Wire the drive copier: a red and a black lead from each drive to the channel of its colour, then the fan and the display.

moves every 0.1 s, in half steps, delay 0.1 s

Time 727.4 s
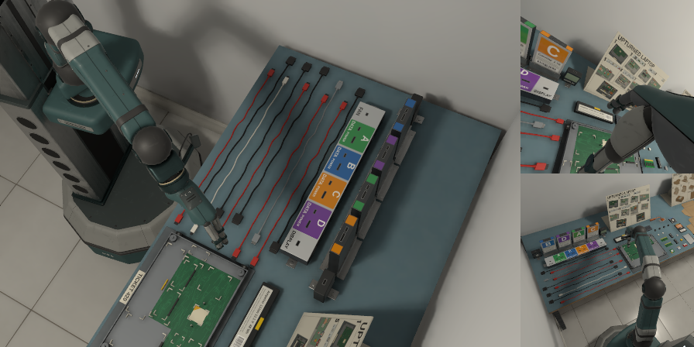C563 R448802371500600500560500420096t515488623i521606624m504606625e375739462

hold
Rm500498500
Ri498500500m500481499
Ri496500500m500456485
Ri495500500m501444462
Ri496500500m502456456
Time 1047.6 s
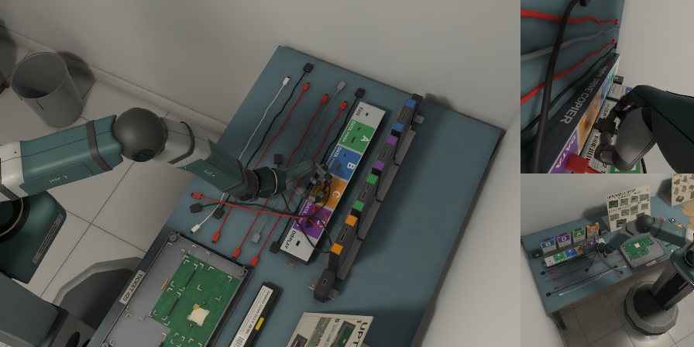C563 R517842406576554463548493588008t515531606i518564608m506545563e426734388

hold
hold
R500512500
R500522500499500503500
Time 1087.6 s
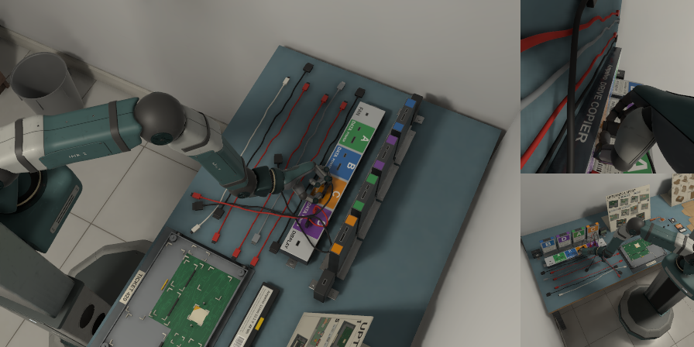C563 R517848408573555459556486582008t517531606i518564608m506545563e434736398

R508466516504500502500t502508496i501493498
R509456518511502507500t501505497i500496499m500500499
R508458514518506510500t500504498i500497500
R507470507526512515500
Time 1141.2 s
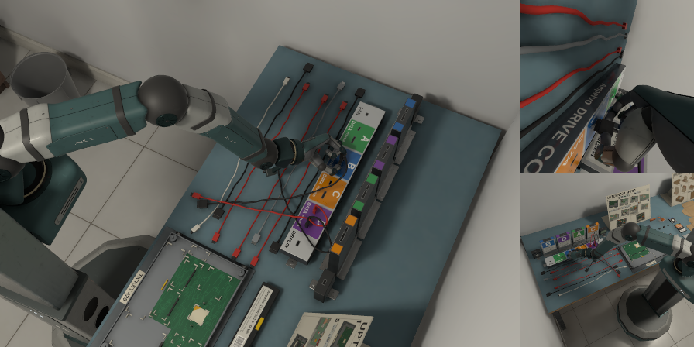C563 R528845426577550461545501590008t514530607i520562609m506545562e435738409

R500504500507502496500
hold
hold
hold
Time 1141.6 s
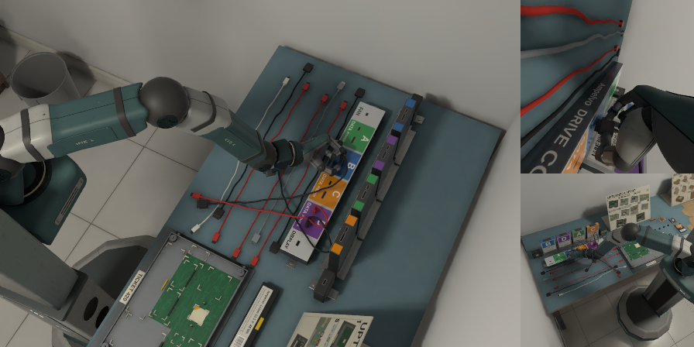C563 R528845426578550462546497589008t513530607i520562609m506545562e435739409

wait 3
R500500500
R500498500498500501500
R502498499
R503498498498500501500
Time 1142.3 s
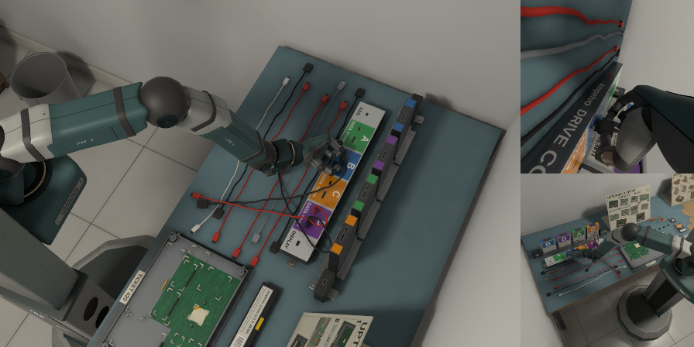C563 R528845426578550462545498589008t514530607i520562609m506545562e435738409

R502500496498500501500
R502502499
R500504500
hold
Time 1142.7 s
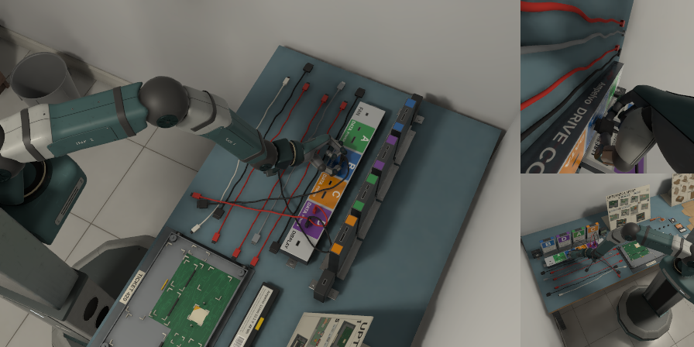C563 R529845426577550461545499589008t514530607i520562609m506545562e435738409

R501504502
hold
R501504502502500499500
Rt504511495i500487493
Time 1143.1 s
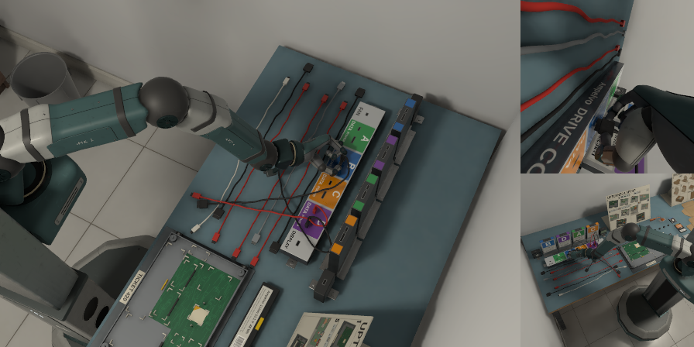C563 R529845426577550461545499589008t514530607i520562609m506545562e435739409

hold
hold
hold
R500500500498500501500
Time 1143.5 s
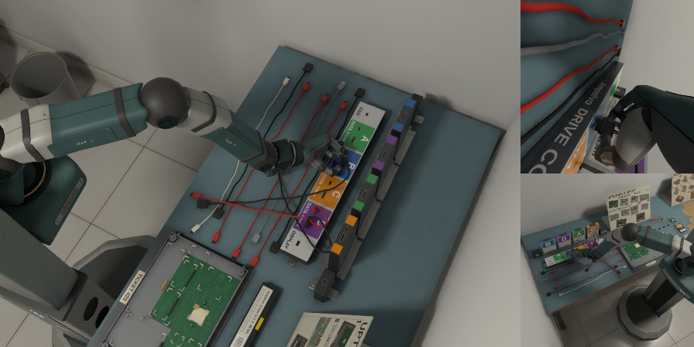C563 R529845426577550461546498589008t514530607i518562609m506545562e435739409

R500496500
R502496499495498503500
R503496498493498504500
R502498499495498503500
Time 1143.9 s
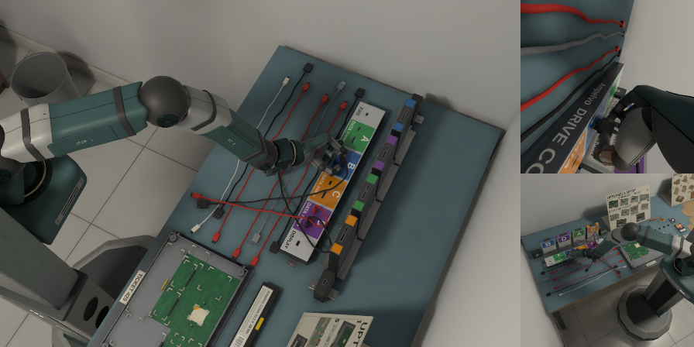C563 R529845426577551461545501589008t516530607i518562609m506545562e435737409

hold
R500500500
hold
hold
hold
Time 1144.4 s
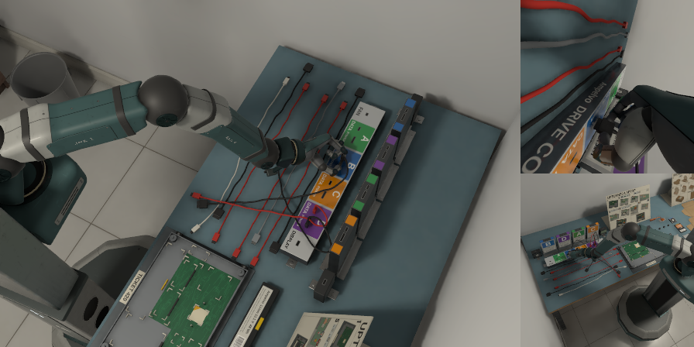C563 R529845426577551460544503590008t516530607i518562609m506545562e435737409

R500498500492496503500
R500498500485494507500
R499500498490496506500t501512494
hold
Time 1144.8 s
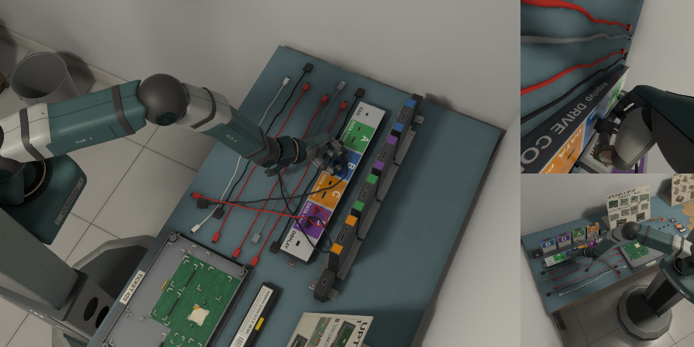C563 R529844426576550459541510590008t516530607i518562609m506545562e435736409

R500502500
hold
R500504500
R500504500
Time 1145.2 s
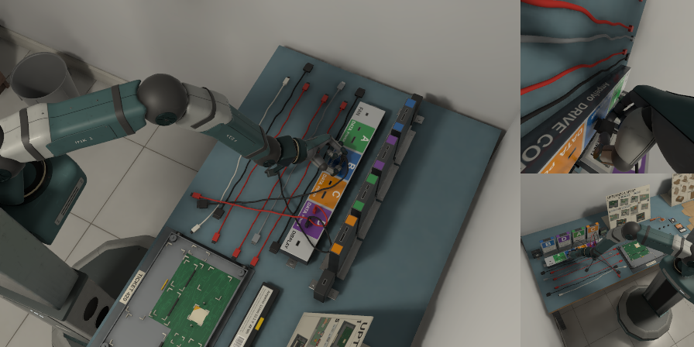C563 R529845425576551459541511590008t515530607i518562609m506545562e435736409

hold
Rt501511495
hold
hold
